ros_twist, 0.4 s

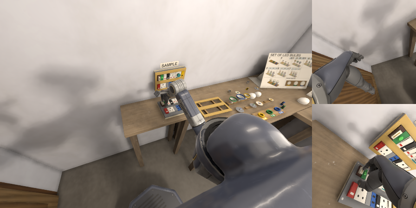R 504 -395 75, 0 0 -100, 96 -28 0, 22, tips 15 21 124, 15 73 125, 7 43 74, -10 41 66, -22 39 59. L 389 322 314, 0 0 -100, -100 0 0, 96, tips 15 12 123, 21 -106 124, 4 -106 125, -13 -107 122, -28 -104 102. Base. Head -35 45. Camera 100 -46 586, 59 -40 -70, -57 -82 0

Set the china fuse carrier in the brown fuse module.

right_twist: {linear: {x: 0.009, y: -0.001, z: 0.000}, angular: {x: 0.00, y: 0.00, z: 0.04}}
right_gripper: {position: 0.022}
right_thumb: {thumb_x: 0.000, thumb_y: 0.000, thumb_z: 0.000}
right_index: {index_x: 0.000, index_y: 0.000, index_z: 0.000}
right_middle: {middle_x: 0.000, middle_y: 0.000, middle_z: 0.000}
right_ring: {ring_x: 0.000, ring_y: 0.000, ring_z: 0.000}
right_little: {little_x: 0.000, little_y: 0.000, little_z: 0.000}
left_twist: {linear: {x: 0.000, y: 0.000, z: 0.000}, angular: {x: 0.00, y: 0.00, z: 0.00}}
left_gripper: {position: 0.096}
left_thumb: {thumb_x: 0.000, thumb_y: 0.000, thumb_z: 0.000}
left_index: {index_x: 0.000, index_y: 0.000, index_z: 0.000}
left_middle: {middle_x: 0.000, middle_y: 0.000, middle_z: 0.000}
left_ring: {ring_x: 0.000, ring_y: 0.000, ring_z: 0.000}
left_little: {little_x: 0.000, little_y: 0.000, little_z: 0.000}
cmd_vel: {linear: {x: 0.000, y: 0.000}, angular: {z: 0.000}}
head: {pan: 0.00, tilt: 0.00}
